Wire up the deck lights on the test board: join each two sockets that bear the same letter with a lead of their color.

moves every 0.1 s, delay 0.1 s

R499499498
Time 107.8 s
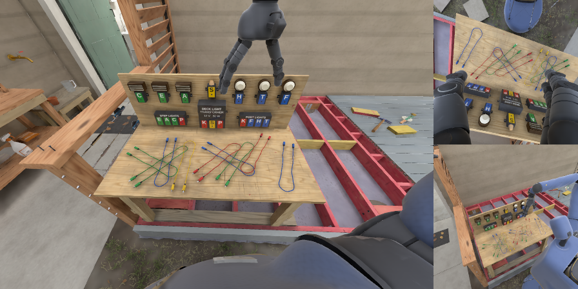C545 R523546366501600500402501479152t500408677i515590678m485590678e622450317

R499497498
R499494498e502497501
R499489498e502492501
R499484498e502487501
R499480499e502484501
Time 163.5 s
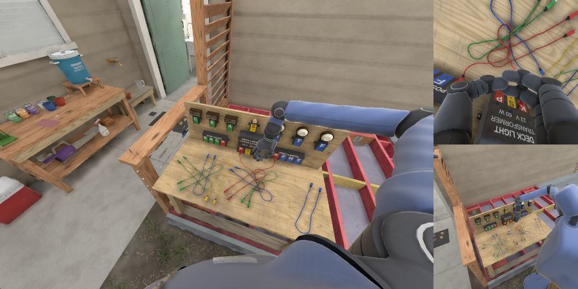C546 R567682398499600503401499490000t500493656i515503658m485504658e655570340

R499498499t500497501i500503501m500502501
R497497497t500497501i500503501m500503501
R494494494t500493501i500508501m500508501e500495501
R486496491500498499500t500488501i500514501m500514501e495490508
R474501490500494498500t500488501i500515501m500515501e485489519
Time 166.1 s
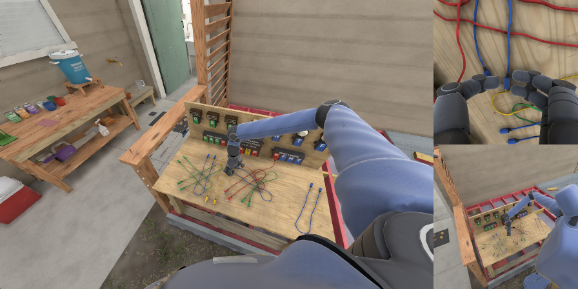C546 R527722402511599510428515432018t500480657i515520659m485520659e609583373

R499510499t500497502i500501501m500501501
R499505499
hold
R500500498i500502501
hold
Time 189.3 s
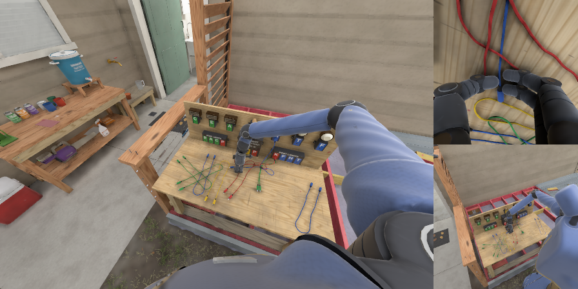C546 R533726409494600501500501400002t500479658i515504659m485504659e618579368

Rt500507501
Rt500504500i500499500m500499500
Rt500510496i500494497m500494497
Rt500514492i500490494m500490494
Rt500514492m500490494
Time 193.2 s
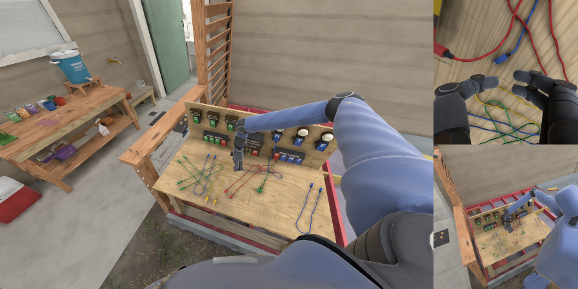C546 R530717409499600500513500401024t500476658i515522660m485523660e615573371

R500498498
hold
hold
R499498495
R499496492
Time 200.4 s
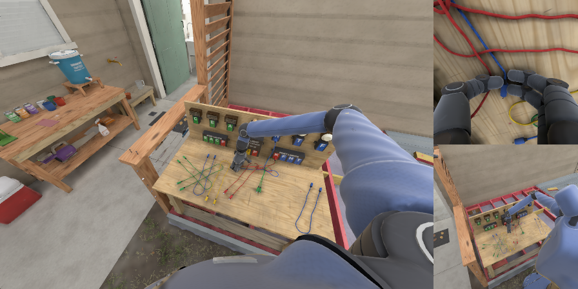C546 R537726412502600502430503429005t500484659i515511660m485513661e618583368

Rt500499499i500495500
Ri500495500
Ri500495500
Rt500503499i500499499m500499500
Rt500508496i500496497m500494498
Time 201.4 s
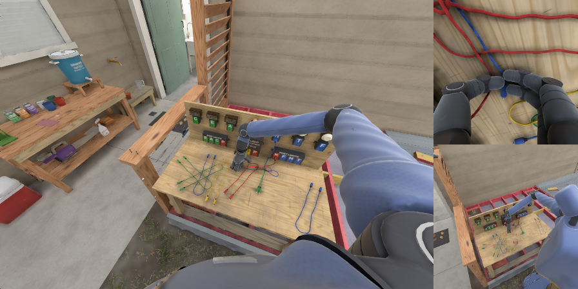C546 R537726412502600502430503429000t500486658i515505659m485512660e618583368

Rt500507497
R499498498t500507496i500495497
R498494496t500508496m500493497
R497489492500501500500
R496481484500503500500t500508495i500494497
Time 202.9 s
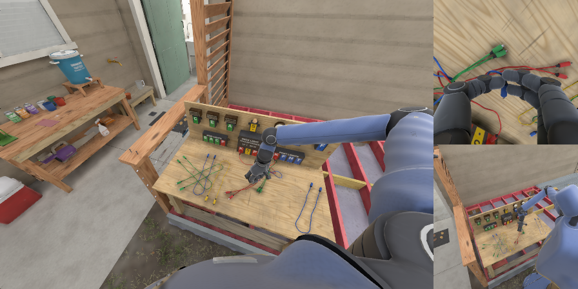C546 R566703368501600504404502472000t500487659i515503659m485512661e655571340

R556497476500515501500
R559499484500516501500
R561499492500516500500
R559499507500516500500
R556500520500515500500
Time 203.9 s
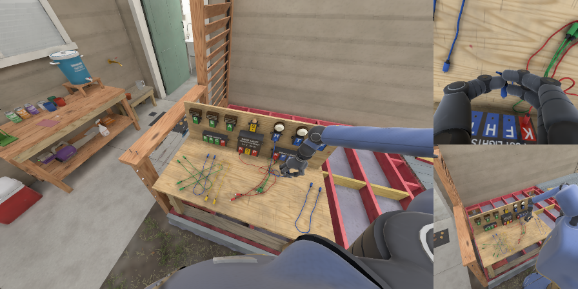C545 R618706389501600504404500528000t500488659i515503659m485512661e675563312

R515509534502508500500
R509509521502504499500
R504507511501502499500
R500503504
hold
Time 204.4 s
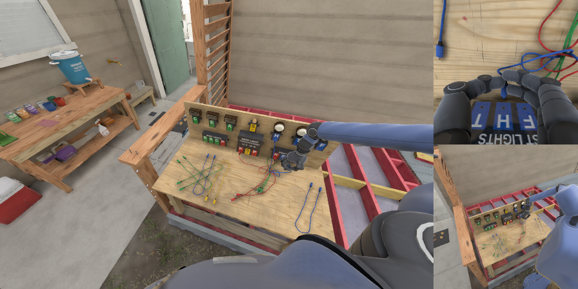C546 R622711398502600504406500534000t500488659i515503659m485512661e671565317

hold
hold
hold
R500498500
R501498502500499500500
R501498503
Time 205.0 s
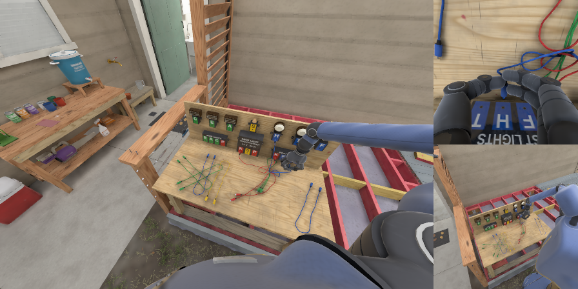C546 R622711398502600505406500533000t500488659i515503659m485512661e671566318

R501498504500499500500
R501498504
R501497503501499500500
R501497502
R501498503500499500500
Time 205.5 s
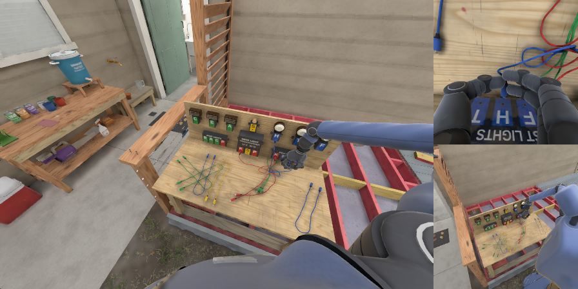C546 R623711401502600505405500532000t500488659i515503659m485512661e671566318

R500498503
R501498504
R501498504
R501498503
R501498503
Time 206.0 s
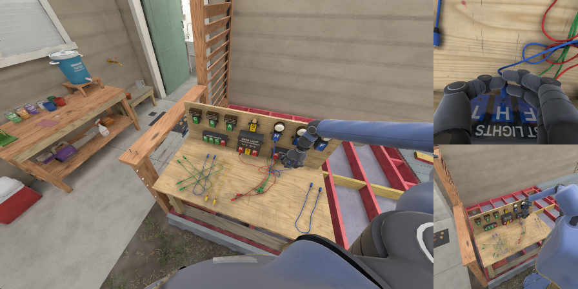C546 R624711403501600505405500531000t500488659i515503659m485512661e670566320

R501498503
R501498504
R502498504
R502498504
R501497505
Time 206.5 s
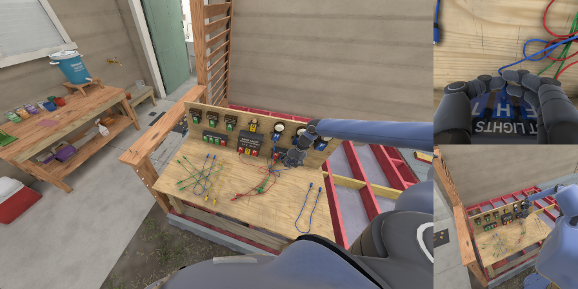C545 R625711405501600505405500531000t500488659i515503659m485512661e669566321

R502497506
R502498508
R502498509
R502497507
R502497507
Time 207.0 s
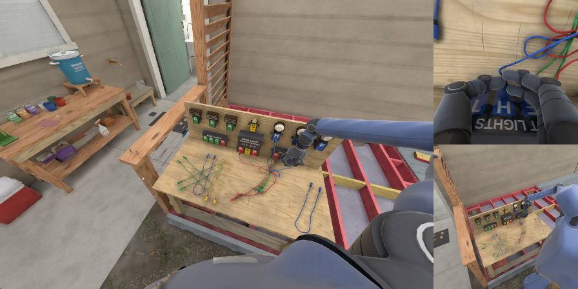C545 R625711407501600504405500531000t500488659i515503659m485512661e669567323

R499498499
hold
hold
hold
hold
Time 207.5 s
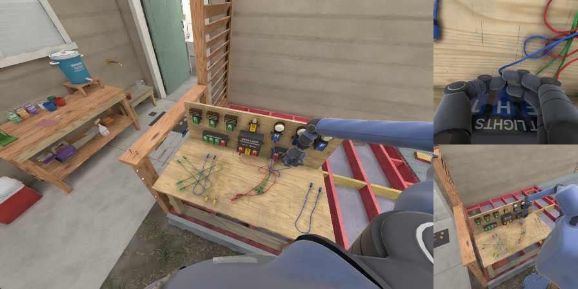C546 R625710406501600505405500531000t500488659i515503659m485512661e669566321

hold
R499498498
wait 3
Rt500512492i500492495m500488494
Rt500504496i500501498m500495497
Rt500493500i500514500m500505499
R499497498t500489500i500519501m500510500
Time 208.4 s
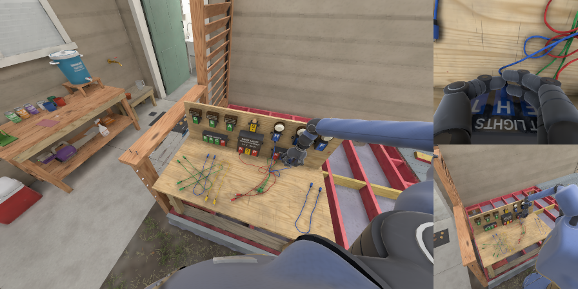C546 R625710406501600505405500531000t500487659i515504659m485512660e669566321

Rt500488500i500519501m500511500
Rt500492500i500511501
Rt500497500i500504500m500503500
hold
hold
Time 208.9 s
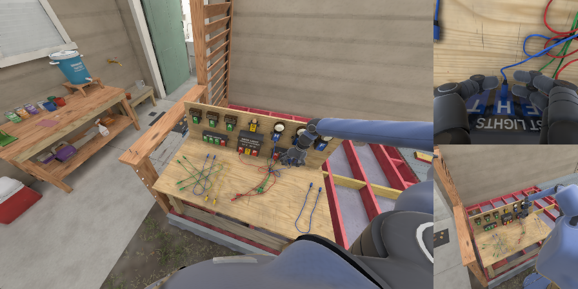C546 R625710406502600505405500531025t500475659i515523660m485523660e669566321

hold
R498493495
R498488491
R497483481500502499500
R498481470499505499500
R505484457498508499500
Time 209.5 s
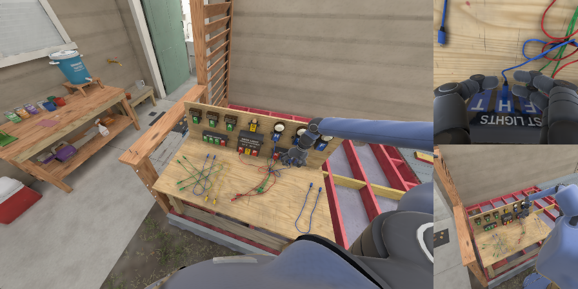C546 R624704398503600505406501534025t500476659i515523660m485523660e673564315

R516489448497511498500
R530495449497513498500
R543500457496513499500
R549509467496513499500
R548518476497512498500
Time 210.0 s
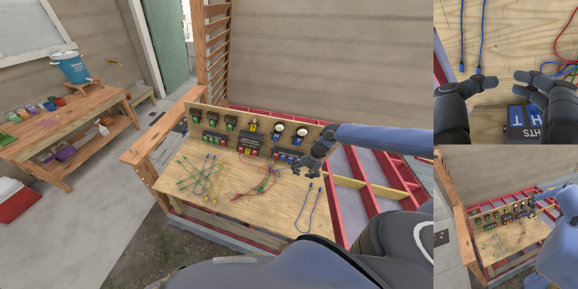C545 R642703376506600499416506555025t500476659i515523660m485523660e681559297

R536525484497509499500
R524528492498507499500
R512523497499504499500
R504514498500502499500
R501505498
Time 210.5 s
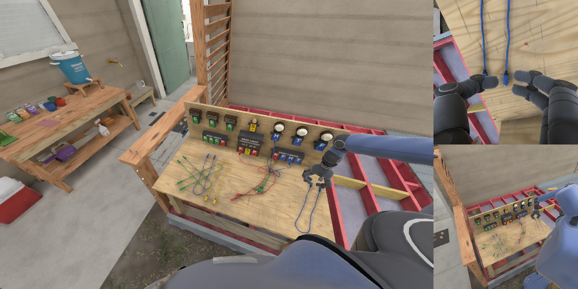C545 R653716371507600494423509563025t500476659i515523660m485523660e681562297

hold
hold
hold
hold
hold
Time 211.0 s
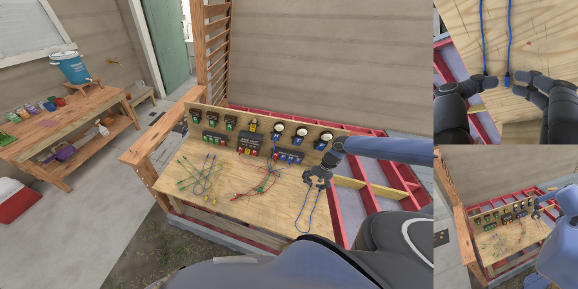C545 R654717371507600495423509563025t500476659i515523660m485523660e681562297

R499498500
R498498500
hold
hold
hold
R500501499
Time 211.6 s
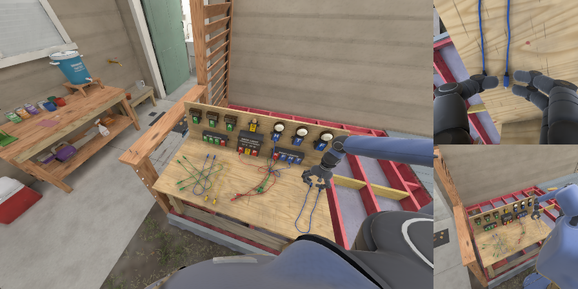C545 R654717371507600495423509563025t500476659i515523660m485523660e681562297

R500504498499499500500
R500509498499498499500e495503513
R500513499499498498500e494505514
R501514500e494509513
R501515498499499499500e494508513
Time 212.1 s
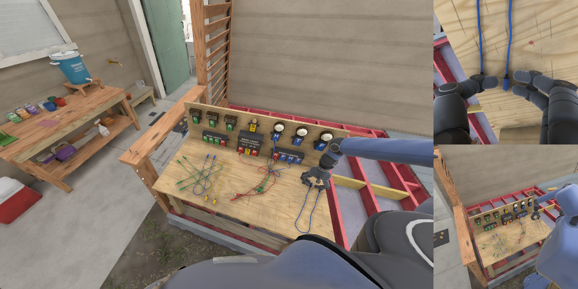C545 R655724371509599493422512561025t500476659i515523660m485523660e679564302

R499510498e495505511
R499505499e497504506
hold
R500500499
Ri500500501
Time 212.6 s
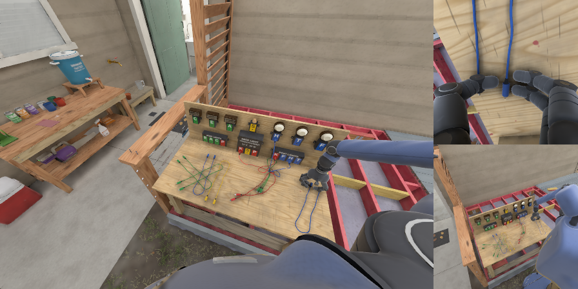C545 R654726371509599493421512561024t500476659i515522659m485522659e678565304

hold
Rt500506500i500497501m500497501
Ri500496501m500496501
Ri500496501m500496501
Rt500503500i500495501m500495501
Rt500503500i500495500m500495500
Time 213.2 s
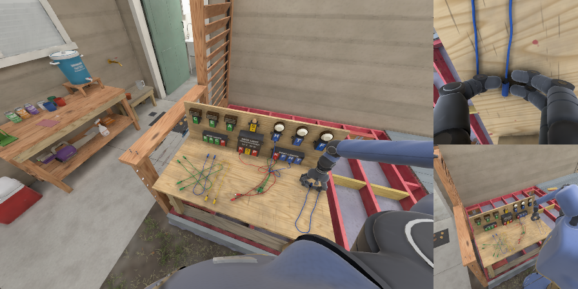C545 R654726371509599493421512561014t500481659i515518660m485518660e678565304

Rt500503500i500495500m500495500
Rt500504500i500495500m500495500
Rt500499499i500495500m500501500
Ri500495500
Ri500495500
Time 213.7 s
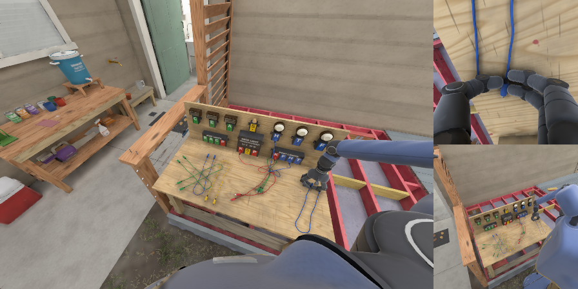C545 R654726371509599493421512561007t500482659i515511660m485514659e678565304

R499499498t500499500i500495500
Ri500495500
Ri500495500
Rt500503499i500499499m500499500
Rt500509496i500496497m500495498
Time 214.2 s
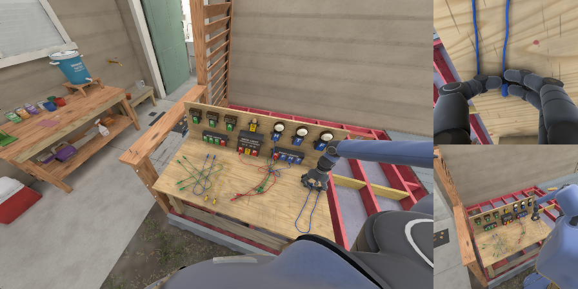C545 R654726371509599493421512561006t500481659i515505660m485515659e678565304

Rt500513493i500492494m500491496
Rt500512494
Rt500508496i500494496m500493497
Ri500494497
Rm500492497
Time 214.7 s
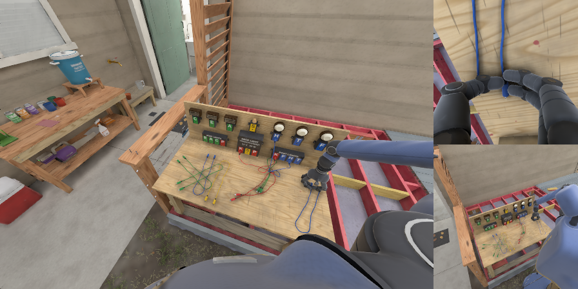C545 R654726371509599493421512561002t500485657i515504659m485515659e678565304

hold
R499498499
R499493499
R498486499
R494474499501499500500
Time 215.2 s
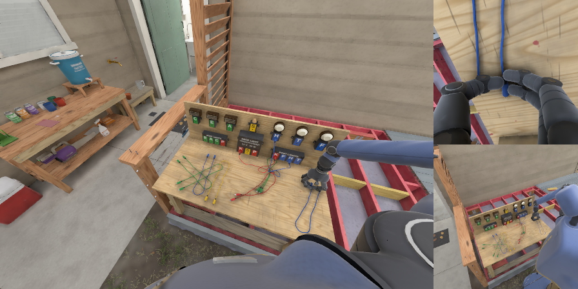C546 R654724371509599493421512561001t500485657i515504659m485514660e678564303

R486464498501498501500
R470461499502496501500t500509495i500494496m500491496
R454465501502495501500t500511495i500493496m500490496
R441474507502494502500t500512494i500492495m500489495
R435483514502493502500t500513493i500491495
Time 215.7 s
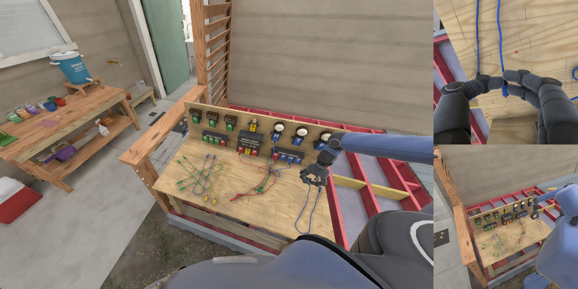C545 R639708372508600497418508556001t500486658i515504659m485514660e680561300

R435491521502493502500e485507535
R441494528502494502500t500511494i500492496m500489495
R454497539503494503500t500510494m500490495
R469502547503494503500t500509495i500493496m500491496
R487508546502495502500t500510495m500490496
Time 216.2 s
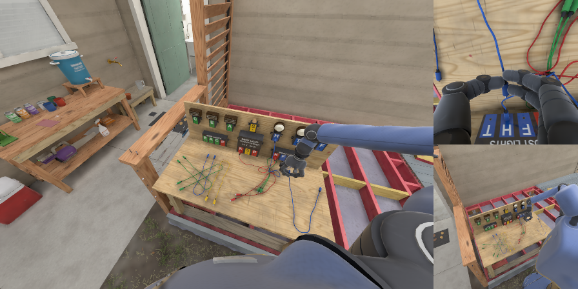C546 R611705388504600502411503546000t500486658i515503659m485514660e671566319

R500512537502496501500e485508523
R505512523502498501500t500511493i500492495m500489495e492504512
R504509511t500513492i500490494m500488494
R502505503
Rt500510494i500493496m500490495
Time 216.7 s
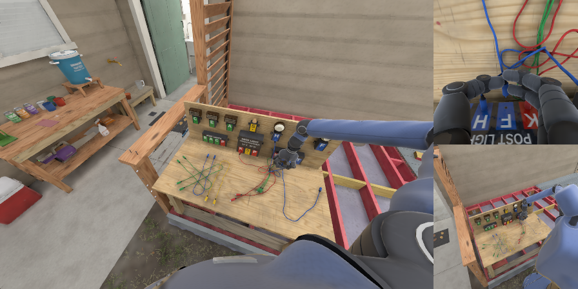C546 R610712402502600504409500542000t500486659i515503660m485514661e666568326

hold
hold
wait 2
R500498498
hold
hold
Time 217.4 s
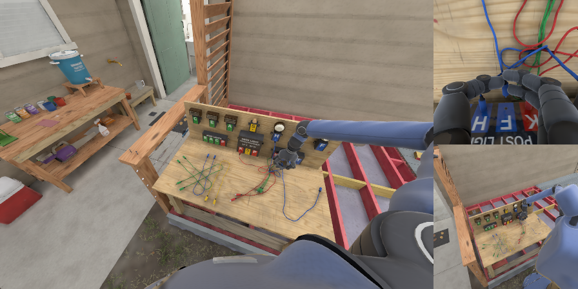C546 R610712402502600505409500542000t500486659i515503660m485514661e666568325

hold
R500498500
R500498502
R500498503
R501498504
R501497504
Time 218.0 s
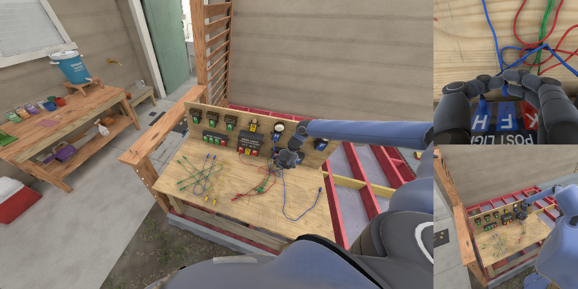C546 R611712403502600504409500542000t500486659i515503660m485514661e666568326

R501497503
R501497503
R501497504
R500497504
R501498504
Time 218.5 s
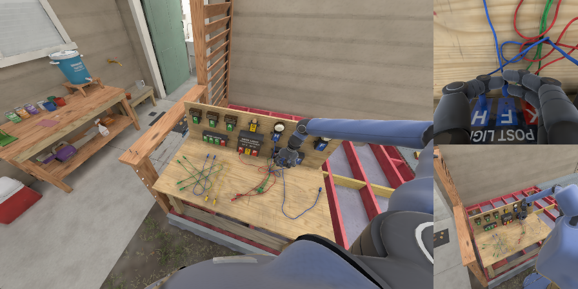C546 R612711406502600504409500542000t500486659i515503660m485514661e665568327

R501498503
R501498503
R501498504
R501498504
R500498504
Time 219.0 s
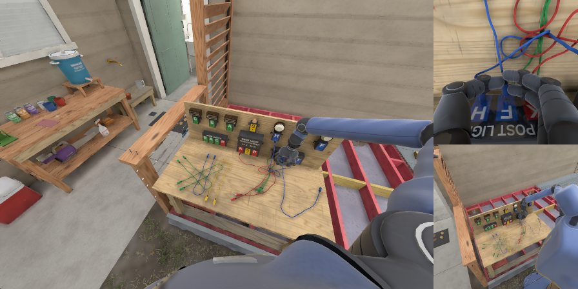C546 R613711409502600505409500542000t500486659i515503660m485514661e664569328

R500498503
R501498504501500499500
R501499506t500512493i500492495m500489495
R502499506t500513492i500491494m500488494
R502499506i500490494
